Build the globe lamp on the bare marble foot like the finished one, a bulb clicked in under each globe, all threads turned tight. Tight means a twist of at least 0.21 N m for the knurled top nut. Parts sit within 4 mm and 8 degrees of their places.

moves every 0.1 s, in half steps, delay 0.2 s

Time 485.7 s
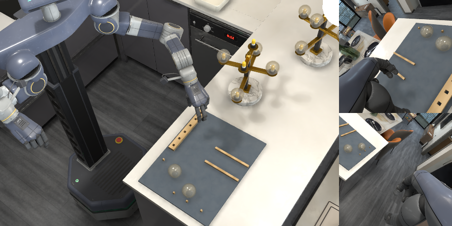C553 R366800447500600500585500448024t515520625i515574626m506544575r490540566l479540559e290805465 L497859510500600501454499589075t515499624i524409625m507408625r490459566l478461560e475836605

L456534410499520498500
L455534411499520498500
L456534413497518500500e494492429
L456534413498518501500
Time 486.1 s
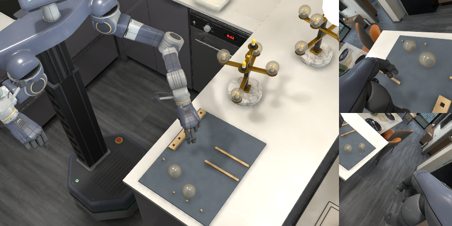C553 R365800447500600500585500448024t515520625i515574626m506544575r490540566l479540559e290805465 L488866492500600501466499594075t515499624i524409625m507408625r490459566l478461560e475836593

L458532416500518500500
L460532422499516498500
L472534444497512500500
L483532468497508500500
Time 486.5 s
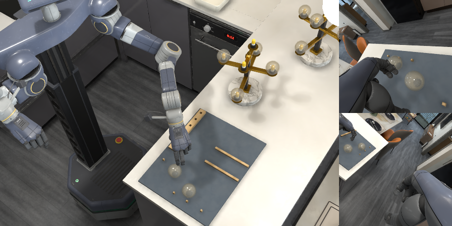C553 R365800447500600500585500448024t515520625i515574626m506544575r490540566l479540559e290805465 L479874473500600501479499598075t515499624i524409625m507408625r490459566l478461560e472835577

L494520489
hold
L501498504
hold
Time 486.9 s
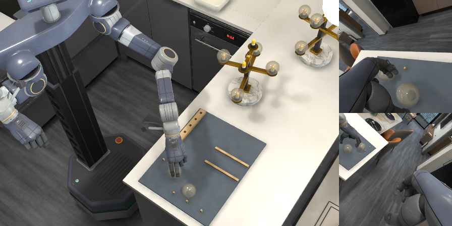C553 R365800447500600500585500448024t515520625i515574626m506544575r490540566l479540559e290805465 L475880466500600500484500599075t515499624i524409625m507408625r490459566l478461560e468835570

hold
hold
L501498504
L502498506
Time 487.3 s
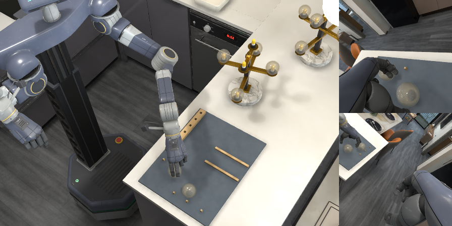C553 R365800447500600500585500448024t515520625i515574626m506544575r490540566l479540559e290805465 L475880466500600500484500599075t515499624i524409625m507408625r490459566l478461560e468836570

hold
hold
hold
L500516503
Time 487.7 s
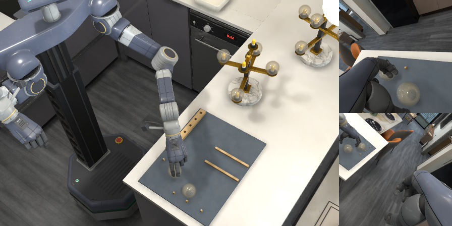C553 R365800447500600500585500448024t515520625i515574626m506544575r490540566l479540559e290805465 L476880466500600500484500599075t515499624i524409625m507408625r490459566l478461560e468836570

L500534503
L500542503
L500540503e493508498
L500532503
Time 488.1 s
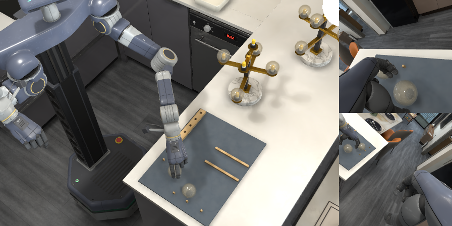C553 R365800447500600500585500448024t515520625i515574626m506544575r490540566l479540559e290805465 L475884466500600500484500599075t515499624i524409625m507408625r490459566l478461560e467837570

L500522503
L498510501
hold
L500498503
